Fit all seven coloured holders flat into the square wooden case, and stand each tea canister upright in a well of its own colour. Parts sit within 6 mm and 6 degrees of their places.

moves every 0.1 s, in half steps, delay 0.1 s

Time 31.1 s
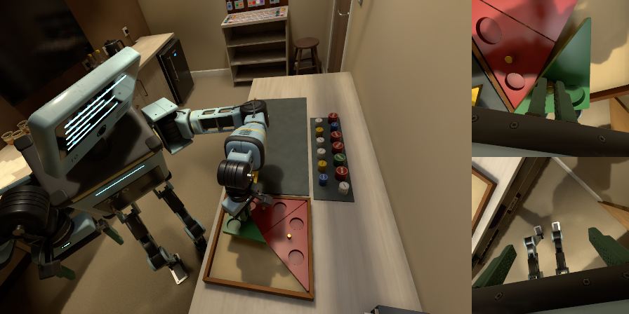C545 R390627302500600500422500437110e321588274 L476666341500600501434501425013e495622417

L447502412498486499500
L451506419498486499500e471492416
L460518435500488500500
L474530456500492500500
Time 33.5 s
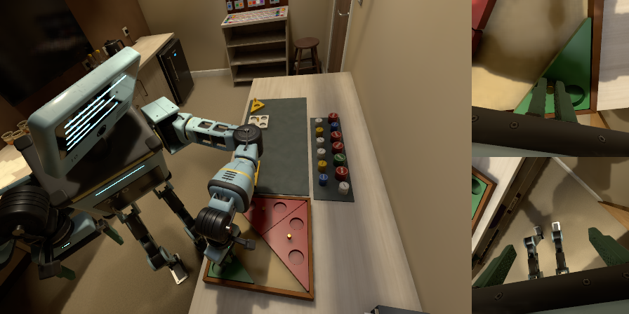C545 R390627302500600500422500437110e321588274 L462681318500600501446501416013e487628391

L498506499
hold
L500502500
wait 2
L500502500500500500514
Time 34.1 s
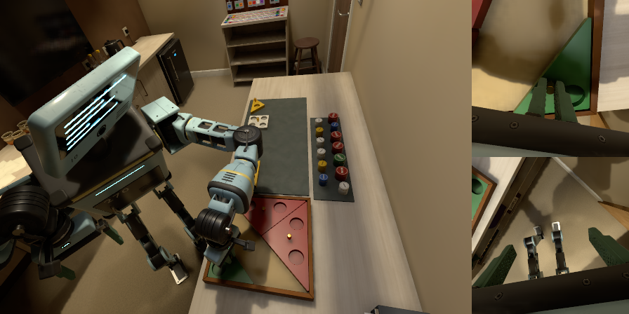C545 R390627302500600500422500437110e321588274 L461682318500600500446500416013e487629390

L500500500
hold
hold
hold
L500470500
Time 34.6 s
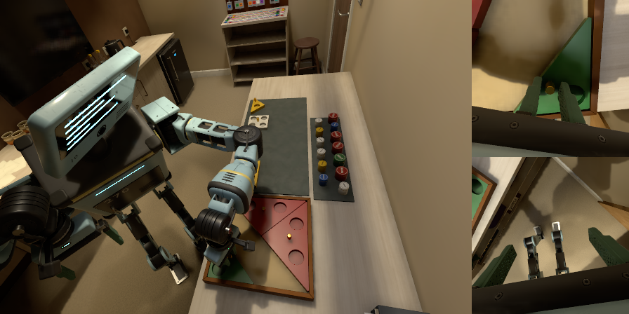C545 R390627302500600500422500437110e321588274 L461682318500600500446500416027e487629390

L502442505500500500509e503466506
L513440530
L528456558
L537474579
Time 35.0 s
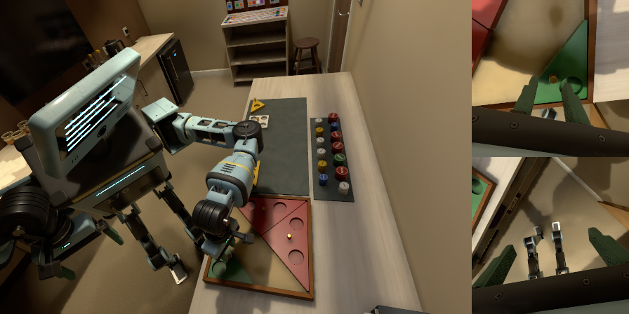C545 R390628302500600500422500437110e321589274 L462673321500600500446501416036e488624393

L541492593500498500500
L540500599
L538500598502498501500e518498605
L535500599
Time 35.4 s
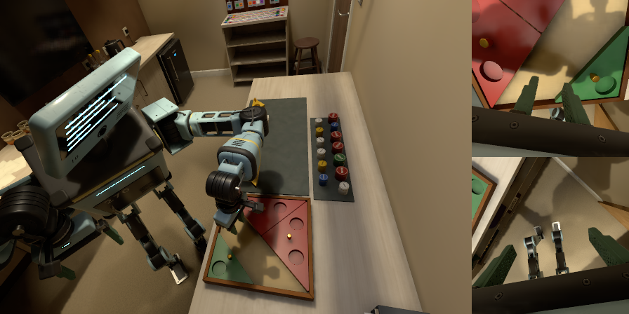C545 R390627302500600500422500437110e321589274 L471670340501600500446500416036e494624413

L531500599502498501500
L529502602
L526500603500498500500
L523500604
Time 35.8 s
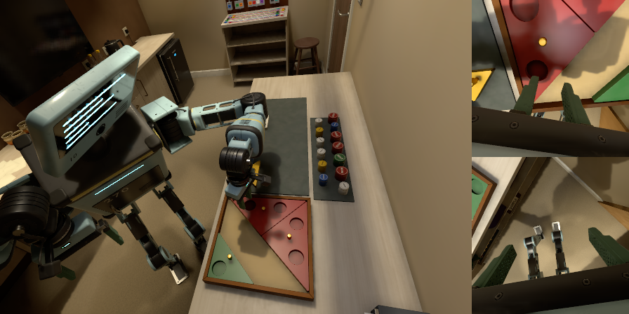C545 R390628302500600500422500437110e320588274 L478670362500600500447501415036e495624436

L522500603500498500500
L519500604
L513500605502498501500
L511500606502498501500
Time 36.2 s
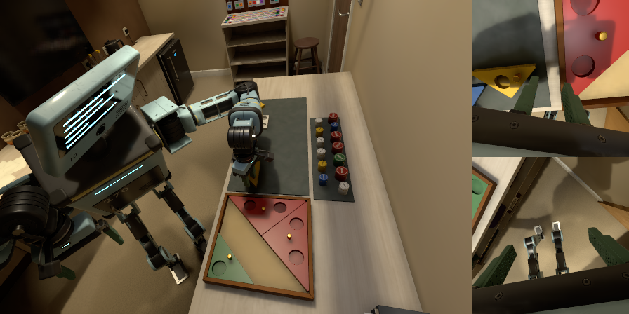C545 R390627302500600500422500437110e320588274 L483670385501600500449500414036e488625461

L509500605500498500500e437506600
L505502603500498500500e428512595
L502500606500498500500e416514591
L499500606500498500500
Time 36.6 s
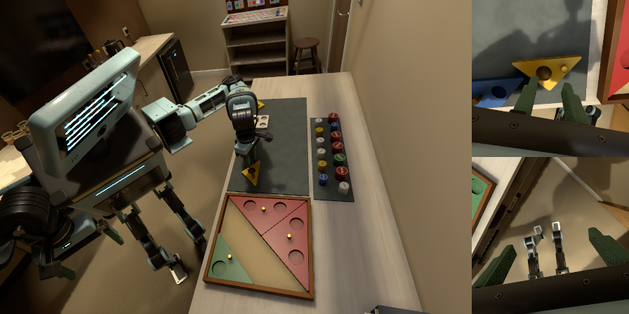C545 R390628302500600500422500437110e321589274 L484670408501600500450500413036e474626484

L496502605502498501500
L491502604502498501500e402512563
L490504599500496500500e398500554
L490512586e403486545
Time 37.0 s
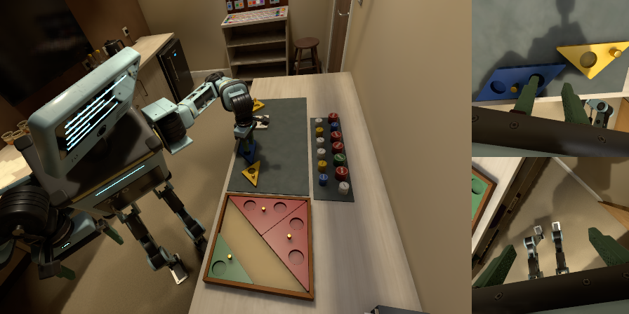C545 R390627302500600500422500437110e321588274 L483670432500600500451500413036e452629501

L490520569
L493528546503498499500
L497532526
L499522511
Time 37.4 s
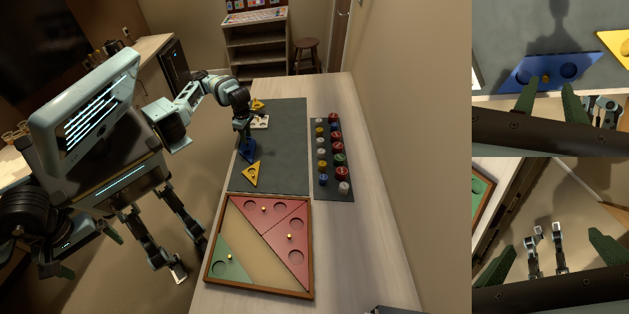C545 R390627302500600500422500437110e321588274 L481674447501600500453501412036e434627508

L500508504500500500500
L500500500
hold
hold
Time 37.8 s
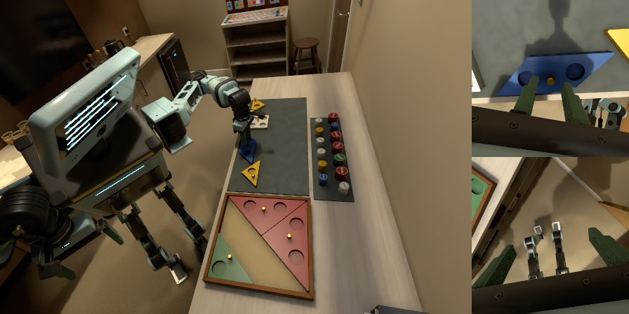C545 R390627302500600500422500437110e321588274 L481677448501600501453501412036e433627508

hold
L501514498
L501526498
L500524500e500508500
L500520500
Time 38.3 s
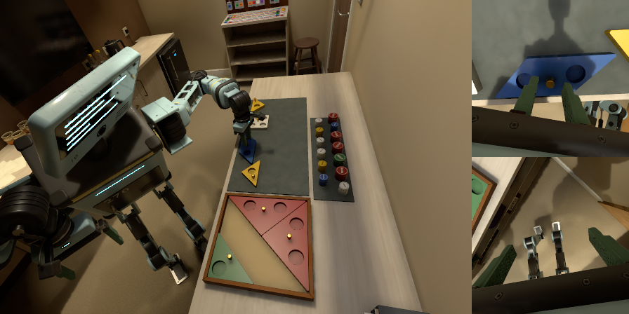C545 R390627302500600500422500437110e321588274 L481680448500600501453501412036e433627508

L500516500
L500512500500500500464
L500506500
L500504500
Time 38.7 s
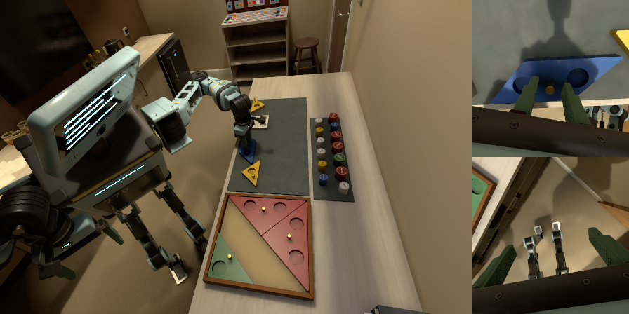C545 R390628302500600500422500437110e321588274 L481683448501600501453501412035e433628508

hold
hold
hold
hold
L498486499
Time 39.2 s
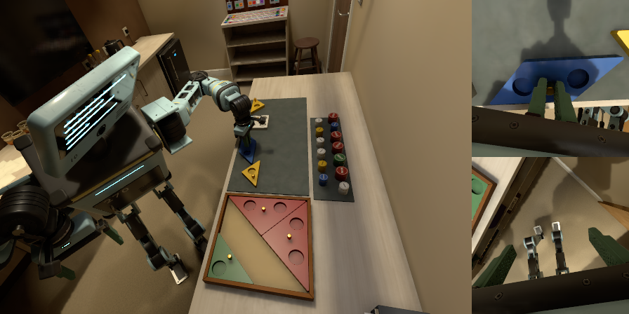C545 R390627302500600500422500437110e321588274 L481683448501600501453501412013e433627508

L498468499
L500450500e499498502
L500440496e512500495
L506438469e540498490
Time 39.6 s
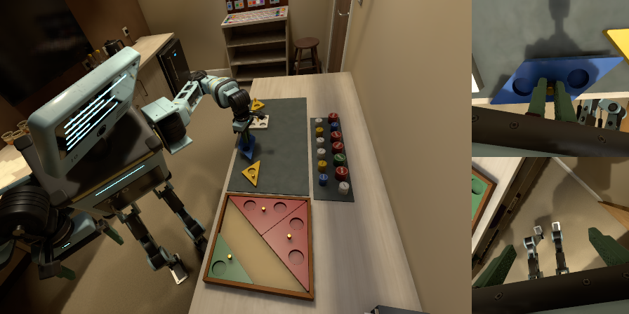C545 R390628302500600500422500437110e321588274 L481675448501600501453501412013e433627508

L510444439e570474476
L512464415e591468463
L510486401
L507496395
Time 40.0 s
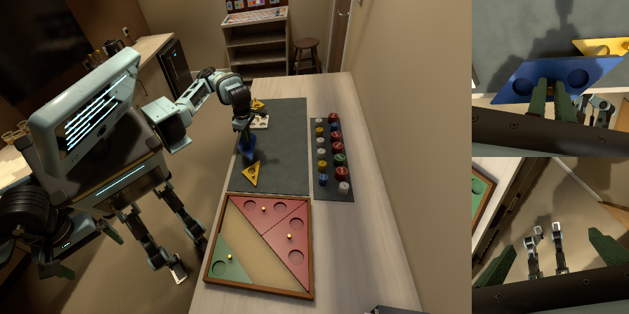C545 R390627302500600500422500437110e321588274 L483666434501600501453501412013e446623503

L503498397
L496500398
L492500398
L487498398
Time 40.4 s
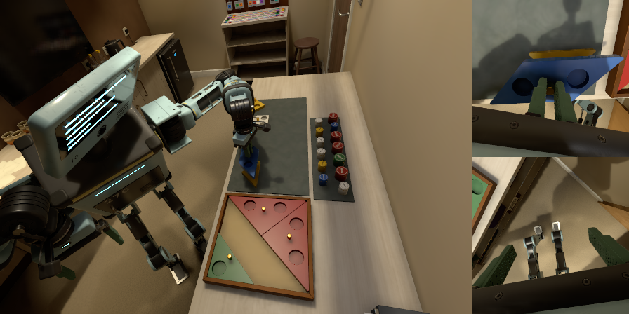C545 R390627302500600500422500437110e321588274 L483666411501600501453501412013e469623488

L482500399
L479500400
L476500403e555510395
L469498401e545502388
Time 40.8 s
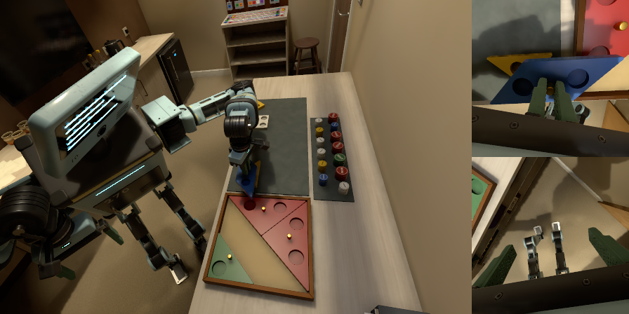C545 R390627302500600500422500437110e321588274 L479666388501600500453501412013e486627466

L466498404e535502389
L460500406e526502389
L459500407
L457502411500500500500
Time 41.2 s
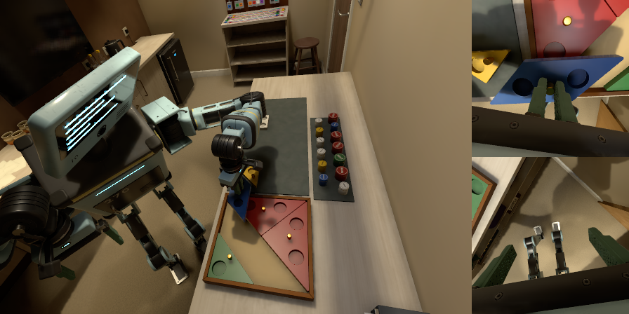C545 R390627302500600500422500437110e321588274 L471666367501600500453501412013e494627442

L456508417
L465520435
L474532456
L486538479
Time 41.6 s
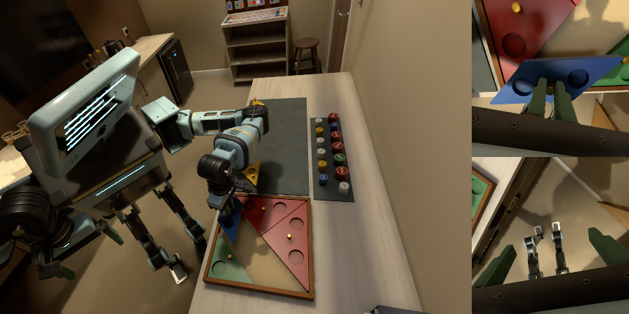C545 R390628302500600500422500437110e321588274 L463669351501600501453501412013e495629420

L496534495
L500520500
L502506501
hold
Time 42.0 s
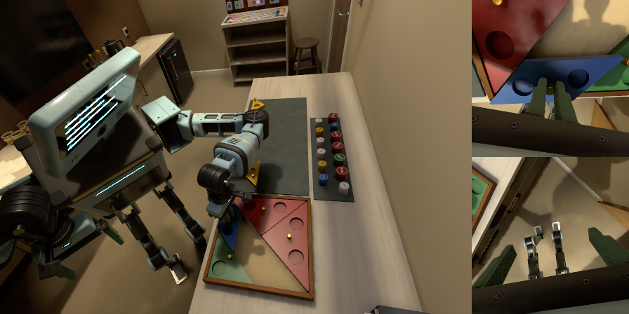C545 R390627302500600500422500437110e321588274 L462675349500600500453500412013e495632418

hold
L500500500
L500504500
L500506500
L502508501
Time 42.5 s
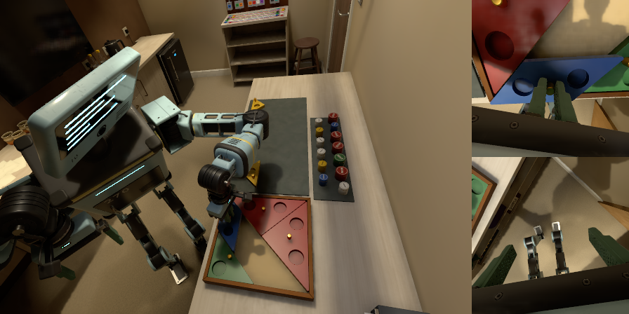C545 R390627302500600500422500437110e321588274 L462676349500600500453500412013e495633418

L502510501
L500510500
L500510500
L500512500
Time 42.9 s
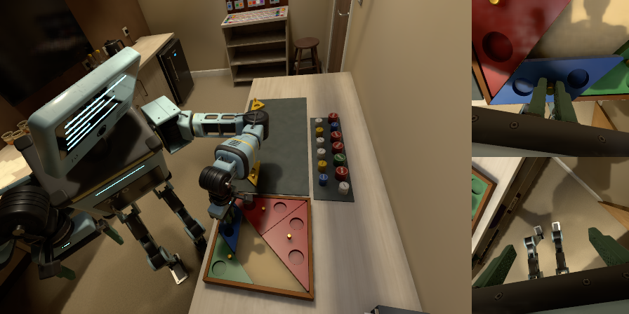C545 R390627302500600500422500437110e321588274 L462678349500600500453500412013e495634418

L500512500
L500510500
L500510500
L499510502
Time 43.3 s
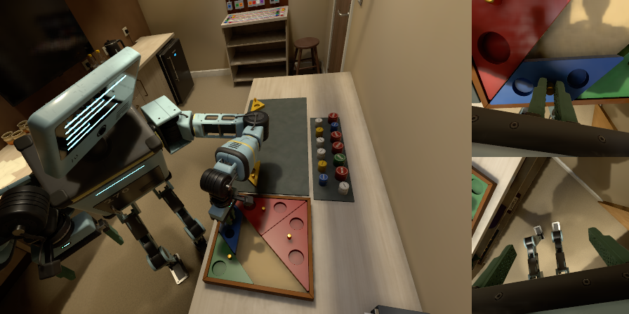C545 R390627302500600500422500437110e321588274 L462680349500600500453500412013e495635418

L499510502
L500508500
L500504500
hold
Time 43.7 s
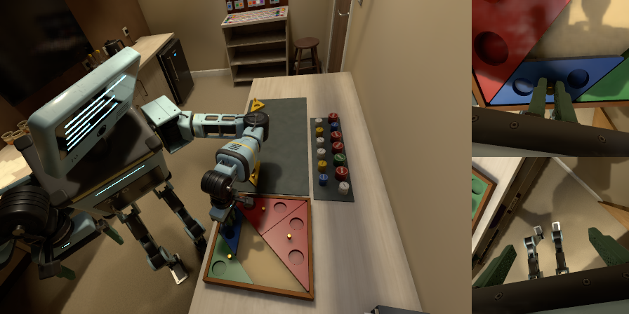C545 R390627302500600500422500437110e321588274 L462682350500600500453500412013e495636419

hold
L500502500500500500514
hold
L500500500
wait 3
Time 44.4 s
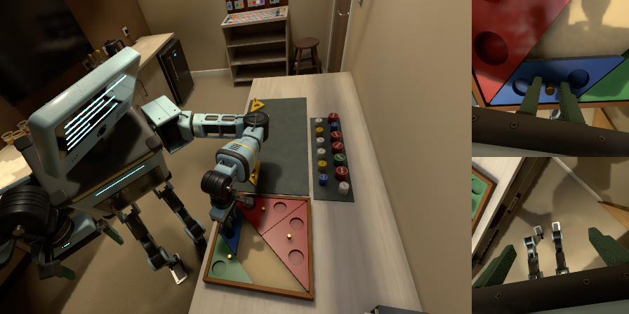C545 R390627302500600500422500437110e321588274 L462682350500600500453500412027e495636419

L500470500e504480502
L504442505500500500509
L519438528
L535454558
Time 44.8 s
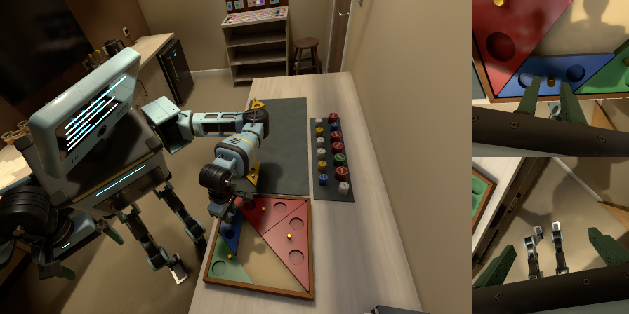C545 R390627302500600500422500437110e321589274 L463674351501600500453500412036e495632419

L548474579
L553490590
L553498595
L550500596
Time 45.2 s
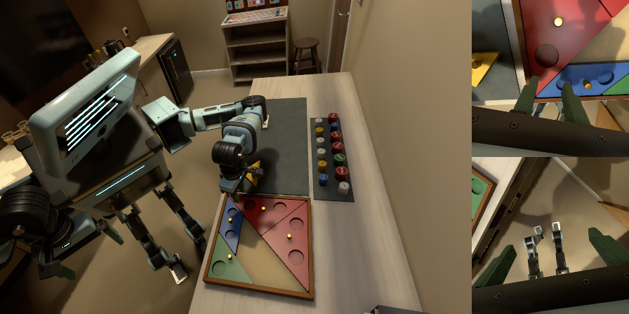C545 R390627302500600500422500437110e321589274 L473669369501600500453500412036e495629438

L550502597
L549500599
L543500601500500500500
L542500603
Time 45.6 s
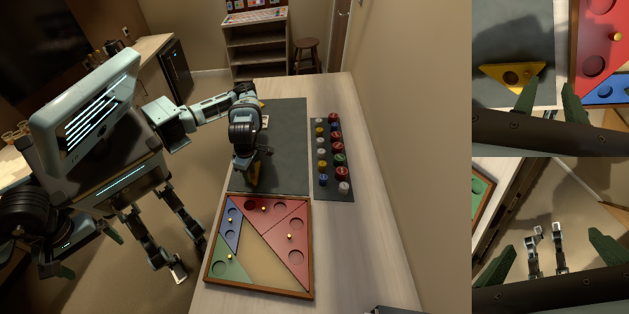C545 R390627302500600500422500437110e321589274 L484669390501600500453500412036e488628463

L539500603
L538500602e432484584
L535500603e429492577
L532500604
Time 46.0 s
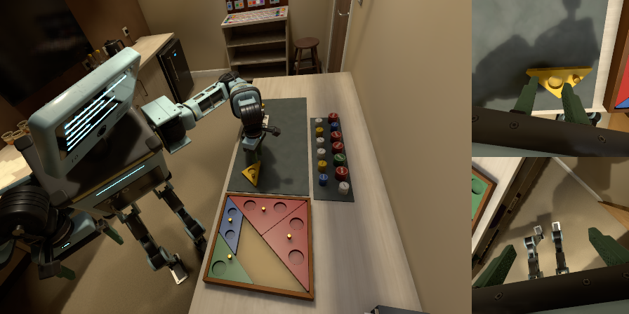C545 R390627302500600500422500437110e321588274 L492669413501600500453500412036e473624485

L527502606500500500500
L524502606
L523500608
L521500607e432502538
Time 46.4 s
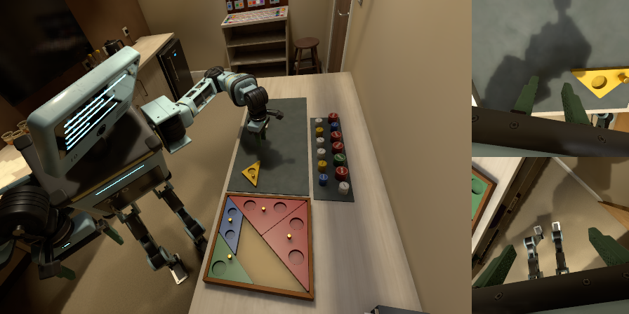C545 R390628302500600500422500437110e321588274 L498669436500600500453500412036e456621498

L519500608
L516500609
L512500609
L510502608e447502519
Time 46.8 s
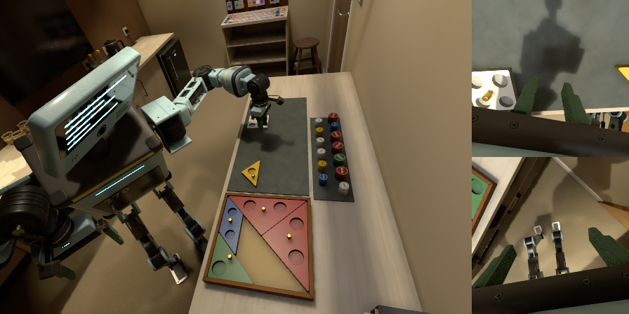C545 R390627302500600500422500437110e321588274 L502669460500600500453500412036e441621505

L507502609e457506513
L504500609e460502510
L500500609e466502509
L498500608
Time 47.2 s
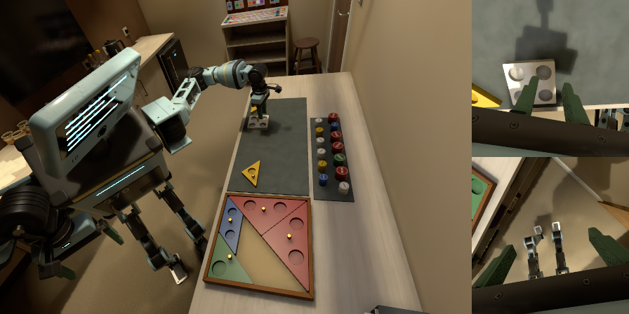C545 R390627302500600500422500437110e321589274 L503669484500600500453500412036e431621508

L495502609
L495502609
L493500610
L489500608e495504502
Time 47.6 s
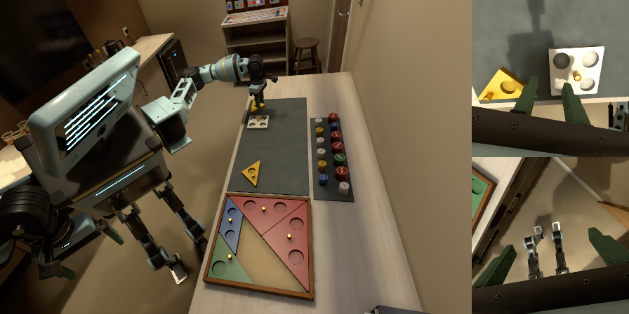C545 R390627302500600500422500437110e321588274 L502670509500600500453500412036e425621510

L487502607
L485504603501500498500
L487510591
L489520571
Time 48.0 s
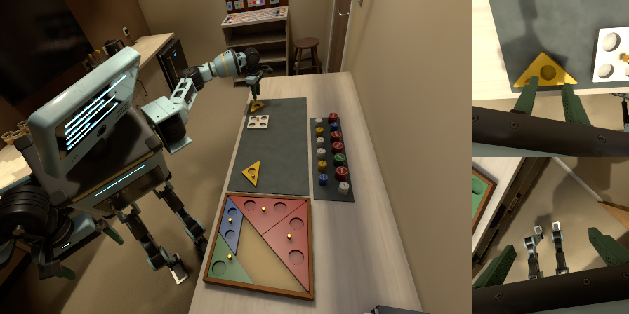C545 R390627302500600500422500437110e321588274 L499670532500600500453500412036e425622510

L492530548
L496534528
L499522511
hold
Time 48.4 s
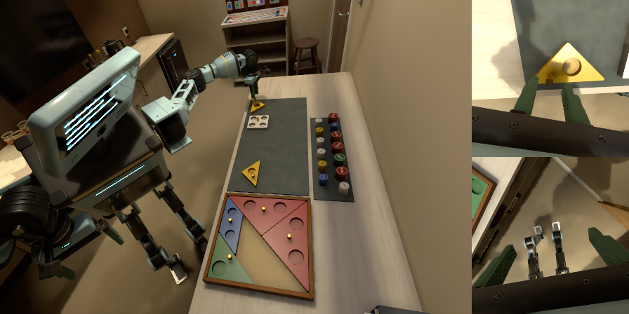C545 R390627302500600500422500437110e321588274 L497676541500600500453500412036e427624509

hold
hold
L502510501
L503522499
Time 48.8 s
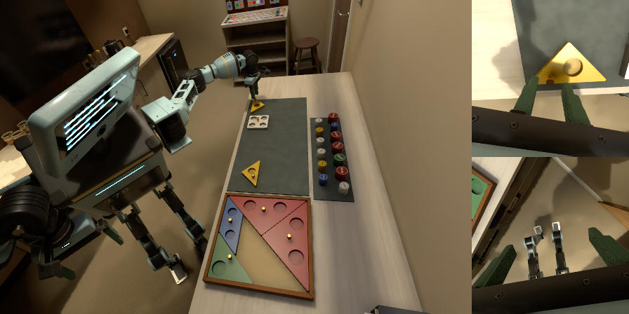C545 R390627302500600500422500437110e321588274 L497677541501600500453500412036e427624509

L501524498
L498520499
L500514500
L500512500502500501464
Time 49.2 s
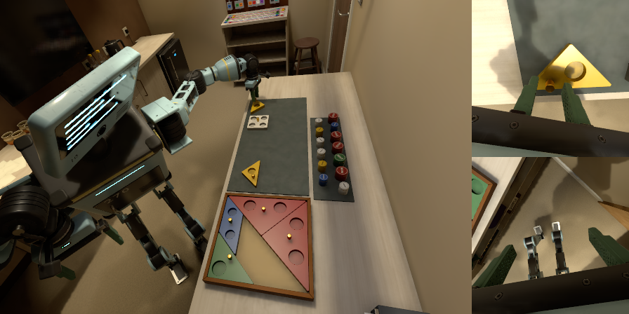C545 R390627302500600500422500437110e321588274 L498682541501600500453500412036e427627510

L500508500
L500504500500500500500
hold
hold
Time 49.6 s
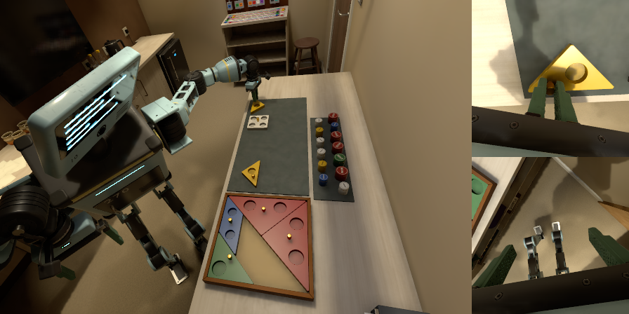C545 R390627302500600500422500437110e321588274 L498683541500600501453501412013e427627509

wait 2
L500486500
L500468500
L500450500
L500440496
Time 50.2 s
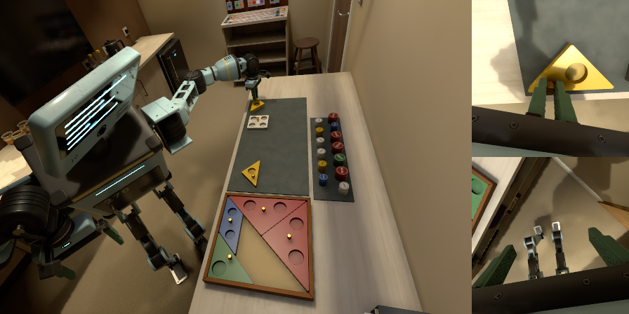C545 R390627302500600500422500437110e321588274 L498680541500600501453501412013e427626510

L502442467
L506448435
L507466413
L504486400
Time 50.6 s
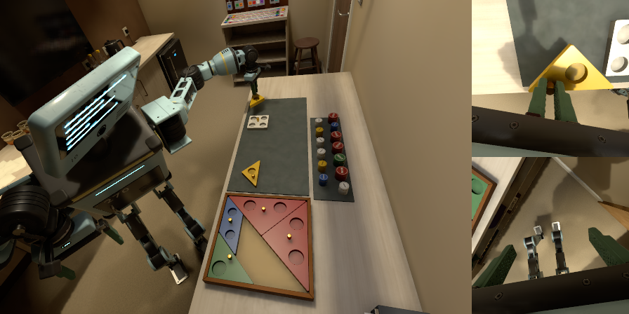C545 R390627302500600500422500437110e321588274 L498667534500600501453501412013e425620510

L504498395e487510502
L504500395
L504500393
L501500394497500501500
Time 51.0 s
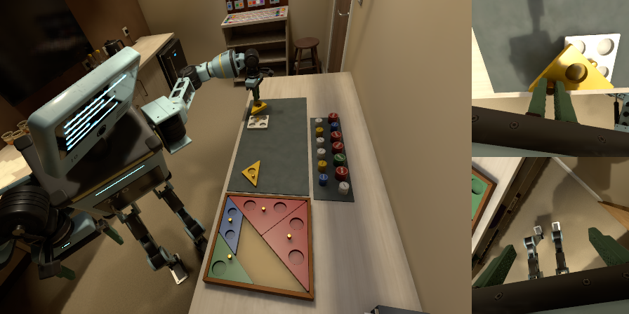C545 R390627302500600500422500437110e321588274 L499666511501600502453502412013e422620510

L501500394
L500500395
L498500394e531502494
L498498394e535506494
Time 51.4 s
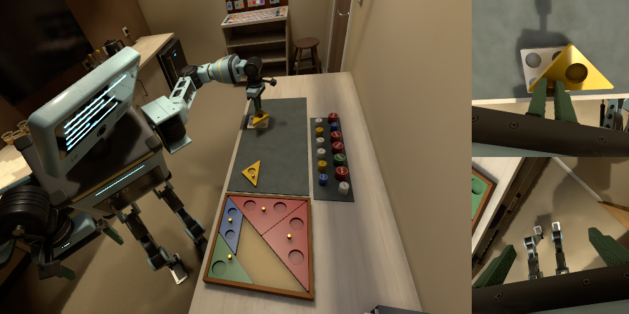C545 R390627302500600500422500437110e321588274 L499666485500600501453501412013e427619509

L495498395e541502491
L494500394e548498487
L494500394e554498484
L491498395e559498480
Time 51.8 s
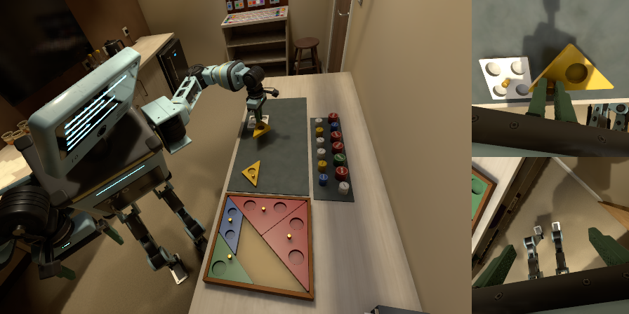C545 R390628302500600500422500437110e321588274 L498666465501600501453501412013e434619507

L489498394e567502473
L490500397e569502469
L488500396e577504460
L487500395499500502500e579508454
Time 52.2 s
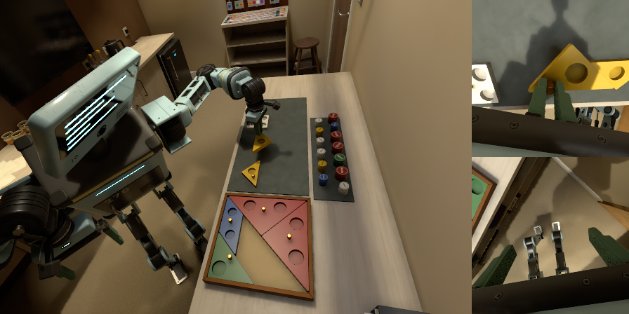C545 R390627302500600500422500437110e321588274 L496666442501600501453501412013e449619502

L484498396e582514445
L483498397
L482498395
L480500394
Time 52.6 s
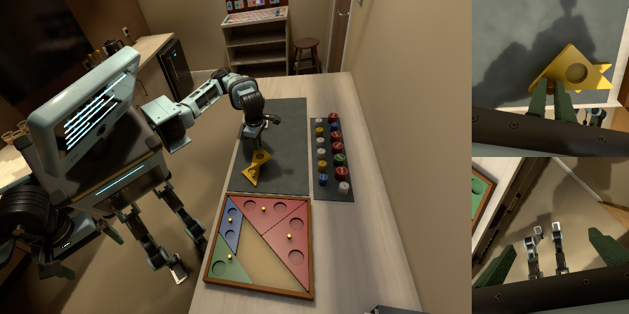C545 R390627302500600500422500437110e321588274 L493665419500600501453501412013e467622490

L479500395500500500500
L480500398
L477500399
L476500398
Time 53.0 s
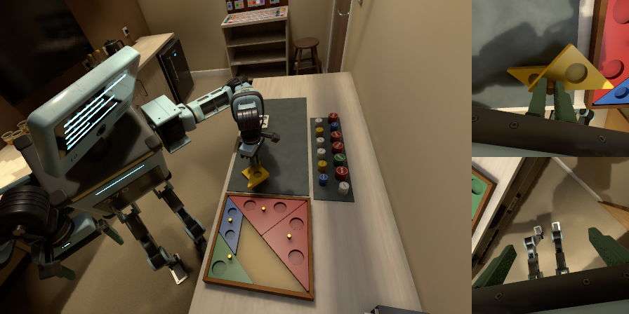C545 R390627302500600500422500437110e321588274 L489666396500600501453501412013e483625471

L474498397
L476498398
L473500399
L472500401
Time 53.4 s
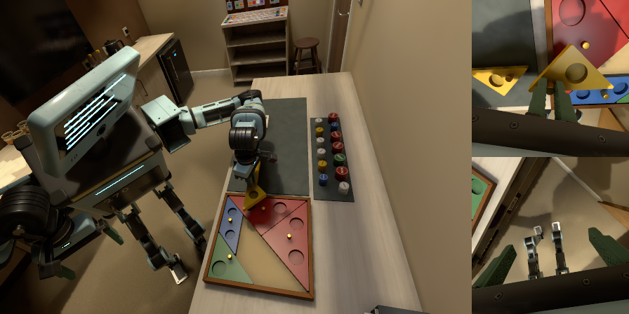C545 R390627302500600500422500437110e321588274 L483665373500600501453500412013e493630447

L469502401e508502393
L471506407e502490408
L477518426e497488426
L485532448e496500457
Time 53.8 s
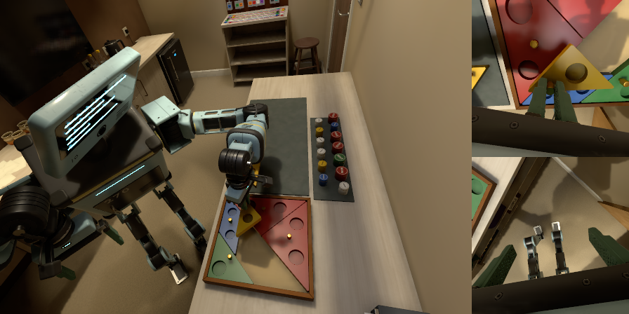C545 R390628302500600500422500437110e321588274 L477666352500600501453500412013e495631424

L493540476500500500500
L498536495
L500522500
hold
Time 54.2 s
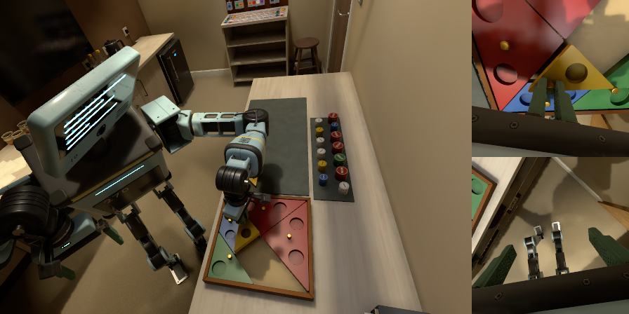C545 R390627302500600500422500437110e321588274 L475674345500600501453501412013e495632418

L500500500
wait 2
L502504501
L502508501498502499500
L502510501
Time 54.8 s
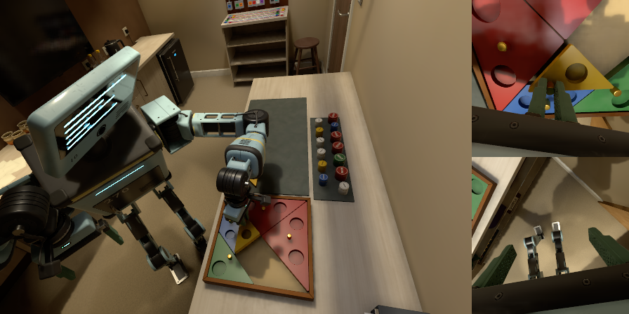C545 R390627302500600500422500437110e321588274 L475675345500600501453500412013e495633418

L501510503
L500510500
L500510500
L500512500
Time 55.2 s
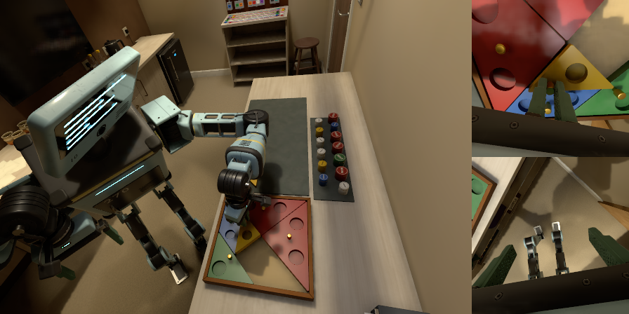C545 R390627302500600500422500437110e321588274 L475677345500600500452500412013e495634419

L500512500
L499510502
L500508504
L501508507
